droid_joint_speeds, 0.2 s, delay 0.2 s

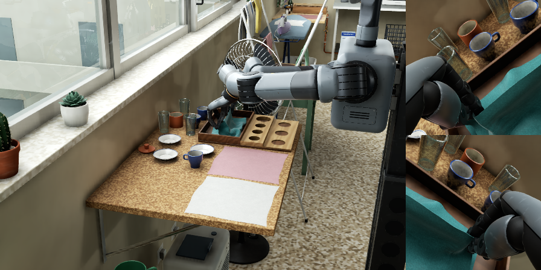R joints 9 61 -18 111 48 -61 31, 565 -343 58, -6 7 -100, 100 5 -5, 0, tips 13 46 123, 24 50 125, 6 55 126, -13 48 121. L joints 81 10 -76 63 -131 67 -106, 572 -183 61, -5 -7 -100, -100 6 5, 0, tips 7 -48 120, 23 -38 120, 6 -58 128, -13 -47 121. Torso joints 735. Base. Camera 91 1618 794, 27 -88 -39, -96 -29 0

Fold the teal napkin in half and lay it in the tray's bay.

[0.10, -0.07, -0.08, -0.12, -0.03, 0.02, -0.03, 1.00, 0.000, 0.000, 0.000, 0.000, 0.000, 0.000, 0.000, 0.000, 0.000, 0.000, 0.000, 0.000, -0.02, -0.05, 0.00, -0.14, 0.01, -0.08, -0.08, 1.00, 0.000, 0.000, 0.000, 0.000, 0.000, 0.000, 0.000, 0.000, 0.000, 0.000, 0.000, 0.000, 0.000, 0.000, 0.000, 0.00]
